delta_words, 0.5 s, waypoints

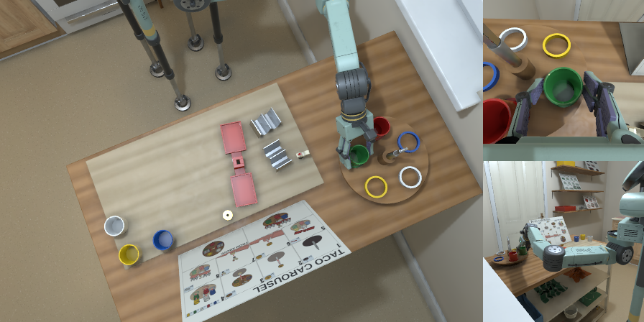R 341 1034 196, 28 76 -59, -91 0 -42, 69. Base. Camera 1120, 0 99 17, 100 0 0

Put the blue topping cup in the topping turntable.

R left 10 up 45 away 17 B500500500
